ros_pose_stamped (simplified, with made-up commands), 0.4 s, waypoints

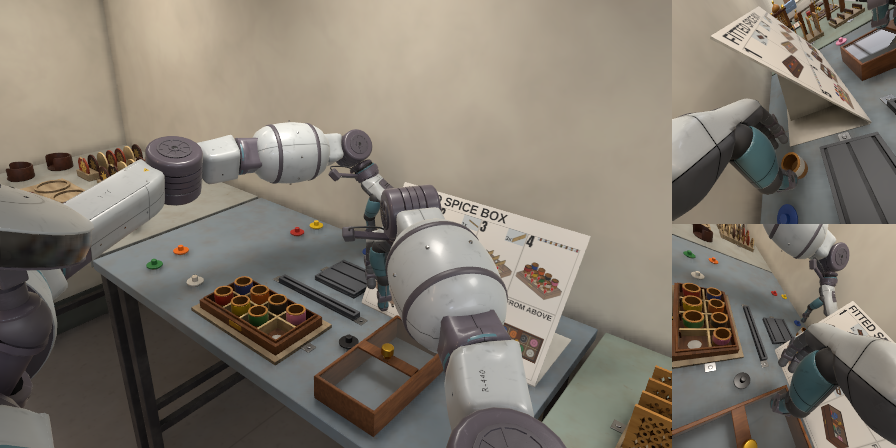R 774 110 944, 0 0 -100, 45 89 1, 52, tips 21 22 154, 34 94 155, 9 94 155. L 982 371 884, -1 0 -100, -54 84 0, 52, tips 21 -22 153, 30 -94 155, 5 -95 155. Base. Camera 238 -608 1511, 47 77 -43, 86 -51 1
right_pose: {position: {x: 0.7737, y: 0.1100, z: 0.9436}, orientation: {x: 0.231, y: 0.973, z: 0.003, w: 0.001}}
right_gripper: {position: 0.0519}
right_thumb: {thumb_x: 0.0214, thumb_y: 0.0219, thumb_z: 0.1536}
right_index: {index_x: 0.0337, index_y: 0.0944, index_z: 0.1547}
right_middle: {middle_x: 0.0092, middle_y: 0.0942, middle_z: 0.1547}
left_pose: {position: {x: 0.9816, y: 0.3707, z: 0.8839}, orientation: {x: 0.281, y: -0.960, z: -0.001, w: 0.003}}
left_gripper: {position: 0.0522}
left_thumb: {thumb_x: 0.0208, thumb_y: -0.0218, thumb_z: 0.1534}
left_index: {index_x: 0.0299, index_y: -0.0943, index_z: 0.1547}
left_middle: {middle_x: 0.0052, middle_y: -0.0946, middle_z: 0.1546}
base: {forward: 0.0000, left: 0.0000, turn_left: 0.000}

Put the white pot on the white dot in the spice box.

right_pose: {position: {x: 0.7727, y: 0.1102, z: 0.9442}, orientation: {x: 0.231, y: 0.973, z: 0.003, w: 0.001}}
right_gripper: {position: 0.0525}
right_thumb: {thumb_x: 0.0215, thumb_y: 0.0220, thumb_z: 0.1536}
right_index: {index_x: 0.0337, index_y: 0.0942, index_z: 0.1547}
right_middle: {middle_x: 0.0092, middle_y: 0.0939, middle_z: 0.1547}
left_pose: {position: {x: 0.9817, y: 0.3700, z: 0.8773}, orientation: {x: 0.280, y: -0.960, z: -0.001, w: -0.002}}
left_gripper: {position: 0.0526}
left_thumb: {thumb_x: 0.0210, thumb_y: -0.0215, thumb_z: 0.1534}
base: {forward: -0.0002, left: 0.0000, turn_left: 0.000}
